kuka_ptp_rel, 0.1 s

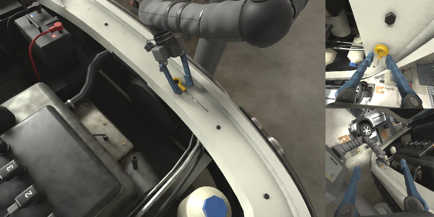R joints -4 41 32 129 -84 94 -57, 363 -245 1139, 26 96 -12, 93 -28 -22, 124. L joints 92 24 -120 108 -143 130 -45, 420 241 864, -9 65 -75, -99 -12 1, 40. Camera 765 539 1481, -33 -37 -87, -82 56 7

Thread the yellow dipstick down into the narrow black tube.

R: PTP_REL {A1 0.03, A2 0.01, A3 -0.05, A4 -0.01, A5 -0.02, A6 -0.03, A7 0.02}
L: GRIP(0.0)
